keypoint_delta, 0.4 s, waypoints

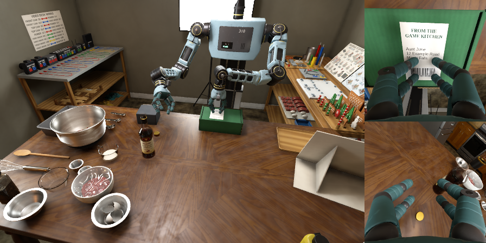R -94 521 870, 19 55 -81, -80 -40 -45, 44, tips 18 -30 131, 19 30 131, -19 30 131, -19 -30 131. L 198 599 998, -1 100 -2, -98 0 20, 23, tips 19 19 131, 19 -20 131, -19 -21 131, -19 20 131. Base. Camera 1581, -1 56 83, 100 1 0

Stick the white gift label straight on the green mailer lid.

R468511499486543545463592580t500500500i500500500m500500500r500500500 L500509499496499505510499502t500504501i500497502m500500499r500500500 B500500500
